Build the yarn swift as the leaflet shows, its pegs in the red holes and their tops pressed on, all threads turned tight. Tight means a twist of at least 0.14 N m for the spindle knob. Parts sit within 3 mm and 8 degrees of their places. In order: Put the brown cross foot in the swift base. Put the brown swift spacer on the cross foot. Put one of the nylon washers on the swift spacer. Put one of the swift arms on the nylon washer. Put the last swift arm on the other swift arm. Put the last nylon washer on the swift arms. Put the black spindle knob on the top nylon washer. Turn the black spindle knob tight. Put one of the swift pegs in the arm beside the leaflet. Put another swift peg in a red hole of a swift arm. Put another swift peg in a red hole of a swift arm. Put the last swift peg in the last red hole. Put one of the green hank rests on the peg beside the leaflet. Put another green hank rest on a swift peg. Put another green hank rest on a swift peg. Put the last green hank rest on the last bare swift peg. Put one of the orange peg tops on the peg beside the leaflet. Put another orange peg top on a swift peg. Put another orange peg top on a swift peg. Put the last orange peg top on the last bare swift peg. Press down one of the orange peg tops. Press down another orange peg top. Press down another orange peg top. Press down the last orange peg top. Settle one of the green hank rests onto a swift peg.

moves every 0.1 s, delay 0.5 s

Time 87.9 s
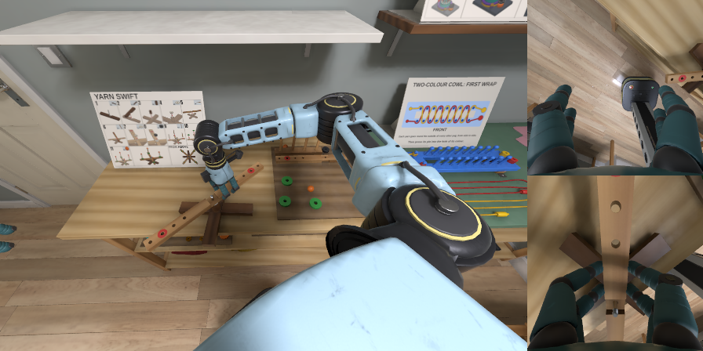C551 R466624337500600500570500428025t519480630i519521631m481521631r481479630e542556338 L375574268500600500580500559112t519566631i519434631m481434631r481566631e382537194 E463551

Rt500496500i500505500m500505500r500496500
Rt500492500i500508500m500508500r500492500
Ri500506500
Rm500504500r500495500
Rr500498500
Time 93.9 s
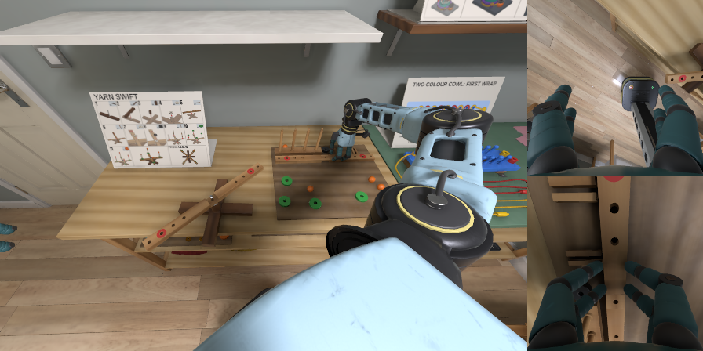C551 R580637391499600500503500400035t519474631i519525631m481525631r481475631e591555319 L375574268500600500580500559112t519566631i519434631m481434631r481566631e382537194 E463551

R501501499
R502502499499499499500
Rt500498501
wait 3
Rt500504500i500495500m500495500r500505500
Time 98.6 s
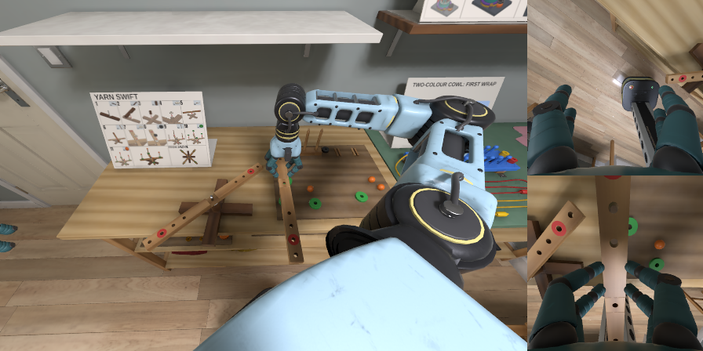C551 R509604342500600500599500515025t518479630i519520631m481520630r481479631e581550327 L375574268500600500580500559112t519566631i519434631m481434631r481566631e382536194 E463551

R455516493500482501500
R473519495
R486518497500496502500
R496513498t501524490m500462477r500540476
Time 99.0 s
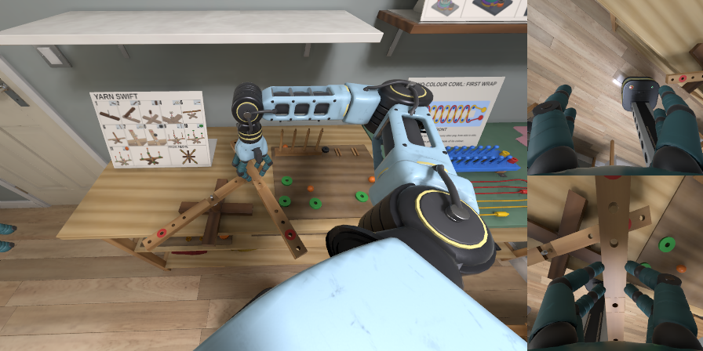C551 R486603339500600500585500552025t518479630i519520631m481520630r481479631e559548336 L375574268500600500580500559112t519566631i519434631m481434631r481566631e382536194 E463551

hold
hold
hold
hold
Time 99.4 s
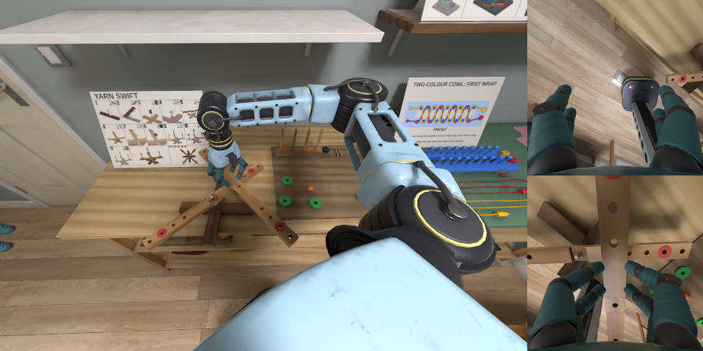C551 R472608337500600500573500568025t518479630i519520631m481520630r481479631e548550338 L375574268500600500580500559112t519566631i519434631m481434631r481566631e383536194 E463551

hold
hold
hold
R502500500
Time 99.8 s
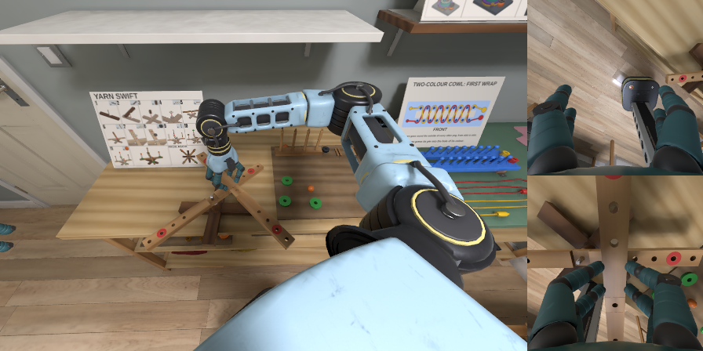C551 R471611337499600500573501568025t519479630i519520631m481520630r481479631e548551338 L375574268500600500580500559112t519566631i519434631m481434631r481566631e382536194 E463551

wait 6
R492499499
R481499499
R470499499500499499500
R464499499
R461499499500499500500
R461499499
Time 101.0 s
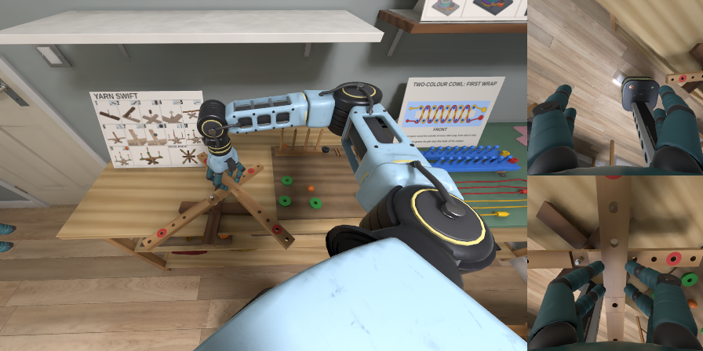C551 R470611337499600500573501568025t519479630i519520631m481520630r481479631e548551338 L375574268500600500580500559112t519566631i519434631m481434631r481566631e382536194 E463551

R467501499
R475503499
R486508499
R494512499
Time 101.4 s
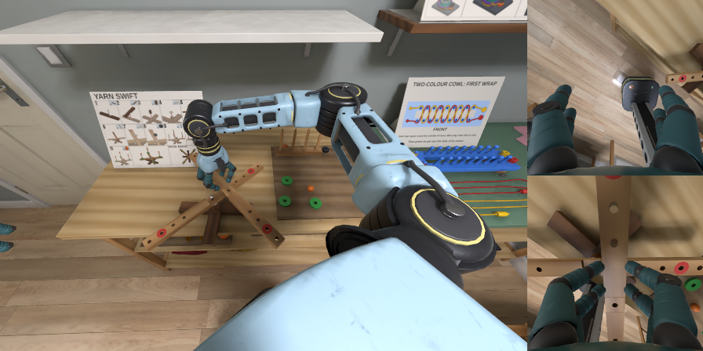C551 R461611337500600500573500569025t519479630i519520631m481520630r481479631e536551338 L375574268500600500580500559112t519566631i519434631m481434631r481566631e382536194 E463551

R499510500
hold
hold
hold
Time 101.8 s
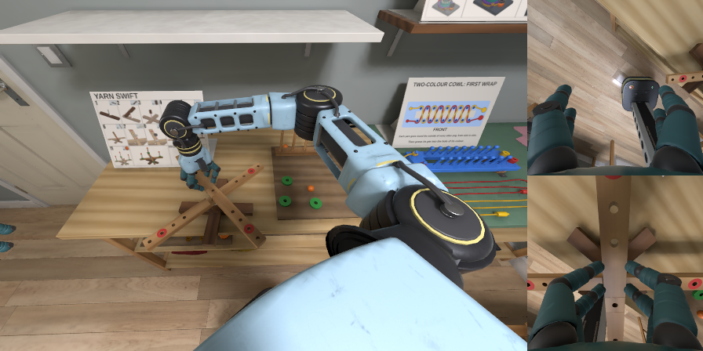C551 R450612337500600500572500569025t519479630i519520631m481520630r481479631e527552336 L375574268500600500580500559112t519566631i519434631m481434631r481566631e383536194 E463551

hold
R502500499
R502502500
R502505500
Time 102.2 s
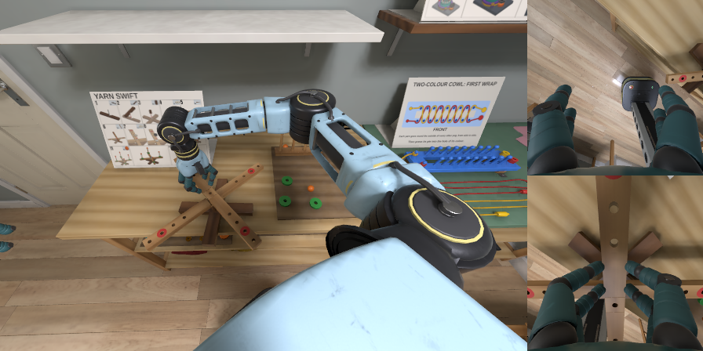C551 R449615337499600500572501569025t519479630i519520631m481520630r481479631e526553336 L375574268500600500580500559112t519566631i519434631m481434631r481566631e382536194 E463551

R501506500
R501506499
R501506499
R502506499
R502506500
R501506500500500501500
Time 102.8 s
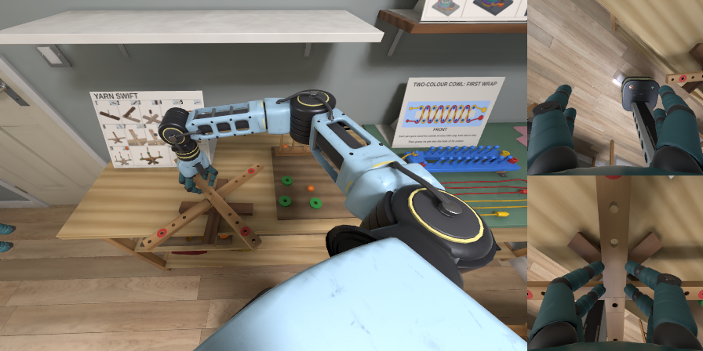C551 R449617337499600500572501569025t519479630i519520631m481520630r481479631e526554336 L375574268500600500580500559112t519566631i519434631m481434631r481566631e382536194 E463551

R501506500
R501506500t499523491m501462476r501540476
R502506499
R501504499
